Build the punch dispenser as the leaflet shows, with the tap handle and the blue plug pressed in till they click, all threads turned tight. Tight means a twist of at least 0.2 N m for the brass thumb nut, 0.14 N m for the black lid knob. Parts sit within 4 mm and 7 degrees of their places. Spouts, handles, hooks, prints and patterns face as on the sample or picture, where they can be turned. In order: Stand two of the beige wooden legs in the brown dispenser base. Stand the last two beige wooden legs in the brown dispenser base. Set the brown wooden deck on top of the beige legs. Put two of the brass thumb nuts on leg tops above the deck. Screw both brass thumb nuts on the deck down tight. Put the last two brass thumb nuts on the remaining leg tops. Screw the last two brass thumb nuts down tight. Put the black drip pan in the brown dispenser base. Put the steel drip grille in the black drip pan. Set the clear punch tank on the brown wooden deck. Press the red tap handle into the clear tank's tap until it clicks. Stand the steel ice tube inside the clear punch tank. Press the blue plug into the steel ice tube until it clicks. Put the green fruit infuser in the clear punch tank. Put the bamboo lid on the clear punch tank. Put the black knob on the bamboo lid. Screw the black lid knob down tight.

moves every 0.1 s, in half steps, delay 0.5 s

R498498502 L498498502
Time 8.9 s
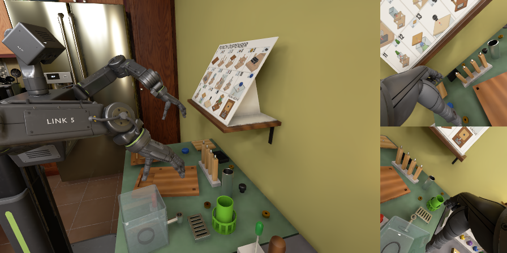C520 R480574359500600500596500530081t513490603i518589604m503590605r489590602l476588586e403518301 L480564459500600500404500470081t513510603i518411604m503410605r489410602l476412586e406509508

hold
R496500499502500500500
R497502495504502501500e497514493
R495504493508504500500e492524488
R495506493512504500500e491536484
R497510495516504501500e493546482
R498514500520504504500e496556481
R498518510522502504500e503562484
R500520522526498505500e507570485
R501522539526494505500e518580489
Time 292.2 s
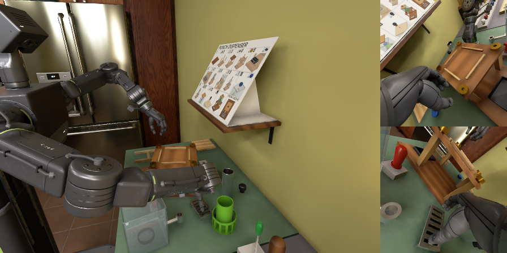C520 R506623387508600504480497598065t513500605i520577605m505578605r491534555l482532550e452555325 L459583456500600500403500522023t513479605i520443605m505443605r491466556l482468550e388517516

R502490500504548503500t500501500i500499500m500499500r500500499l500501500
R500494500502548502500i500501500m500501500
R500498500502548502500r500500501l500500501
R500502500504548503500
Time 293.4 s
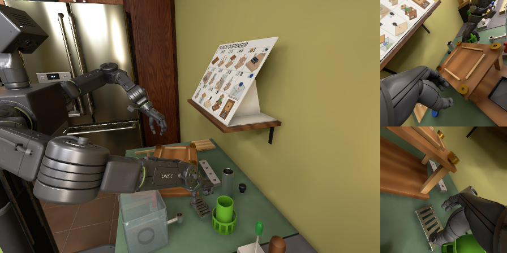C520 R508621387506600501561495579062t513502605i520576605m505576605r492534556l482533550e450541317 L459583456500600500403500522023t513479605i520443605m505443605r491466556l482468550e388517516

R498512500502526498500
hold
R498504500500506500500
hold
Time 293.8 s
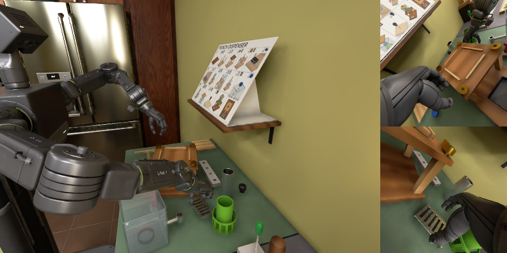C520 R507623387505600502581494559062t513502605i520576605m505576605r492534556l482533550e450545316 L459583456500600500403500522023t513479605i520443605m505443605r491466556l482468550e388517516

hold
hold
hold
hold
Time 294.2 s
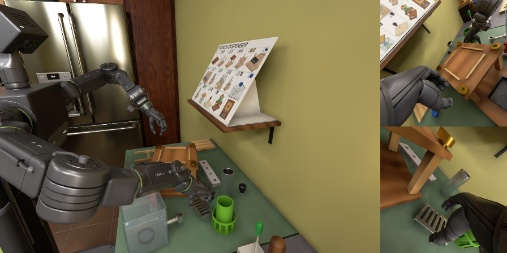C520 R508625387506600503588494547062t513502605i520576605m505576605r492534556l482533550e449549316 L459583456500600500403500522023t513479605i520443605m505443605r491466556l482468550e388517516

hold
R498514502
R498528502
R498528502
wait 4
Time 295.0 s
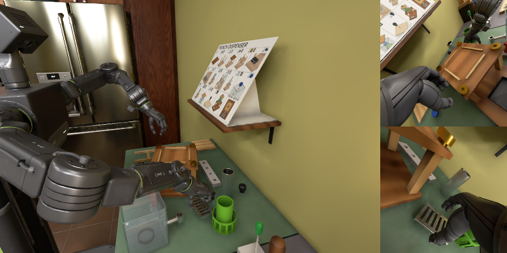C520 R508626387505600503588494546062t513502605i520576605m505576605r492534556l482533550e449550317 L459583456500600500403500522023t513479605i520443605m505443605r491466556l482468550e388517516

R498500498t500504500i500496500m500495500
hold
Ri500496500m500495500
Rt500504500i500496500m500496500
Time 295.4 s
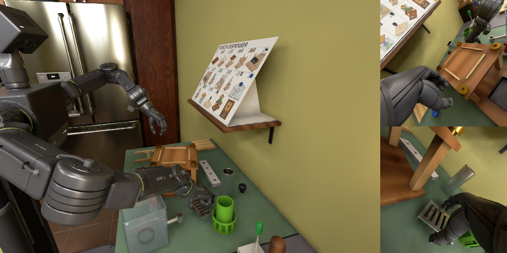C520 R508630387505600503588494546062t513502605i520576605m505576605r492534556l482533550e449552318 L459583456500600500403500522023t513479605i520443605m505443605r491466556l482468550e388517516

Ri500496500
Rt500504500
Rt500503500m500497500r500500499l500500499
Rt500503500r500500498l500500498
Rt500504500i500498500
